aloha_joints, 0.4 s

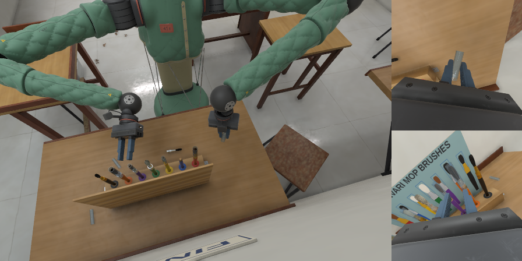R joints 106 62 -118 133 5 -82 -56, 755 -317 167, 95 -24 -19, -30 -89 -34, 29. L joints 116 32 -118 112 92 -72 -132, 735 75 104, 20 9 -98, 47 87 17, 18. Torso joints 533. Base. Camera 1032 -122 807, -44 11 -89, 25 97 0
[2.020, 0.553, -2.056, 1.962, 1.611, -1.251, -2.303, 0.16, 1.849, 1.081, -2.055, 2.322, 0.087, -1.424, -0.973, 0.27, 0.533, 0.000, 0.000, 0.000]

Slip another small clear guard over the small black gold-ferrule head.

[2.069, 0.432, -2.022, 1.997, 1.386, -1.200, -1.933, 0.14, 1.839, 1.168, -1.987, 2.321, 0.265, -1.316, -0.819, 0.27, 0.533, 0.000, 0.000, 0.000]
